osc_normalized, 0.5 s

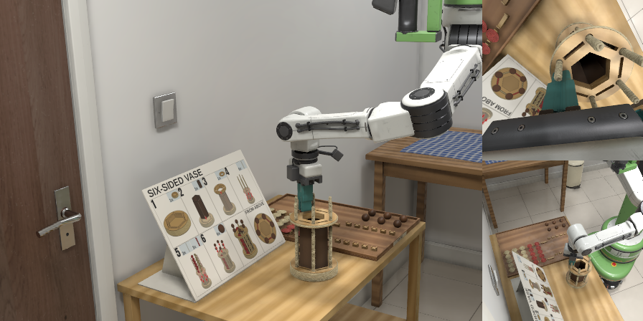R 671 288 171, 1 0 -100, -78 62 0, 3. Base. Camera 29 1780 774, 47 -84 -28, -88 -48 -3

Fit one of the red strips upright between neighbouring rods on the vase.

[0.000, -0.002, -0.003, 0.000, 0.000, 0.000, 0.67, 0.000, 0.000, 0.000]
